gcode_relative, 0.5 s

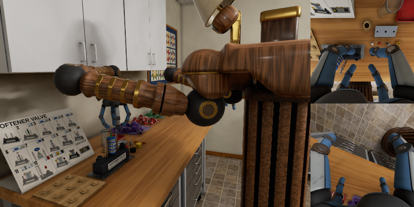R 248 -723 1132, 0 0 -100, 24 97 0, 195, tips 0 -110 179, 109 0 179, 0 109 179, -109 0 179. L 642 29 1127, -1 0 -100, 77 -63 -1, 66, tips 0 43 179, 43 0 179, 0 -43 179, -43 0 179. Base. Camera -104 876 1411, 50 -85 -15, -87 -50 -3

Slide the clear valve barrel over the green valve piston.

T1 G91 G1 X-0.4 Y0.3 Z0.3
T2 G91 G1 X79.3 Y-60.4 Z-40.9
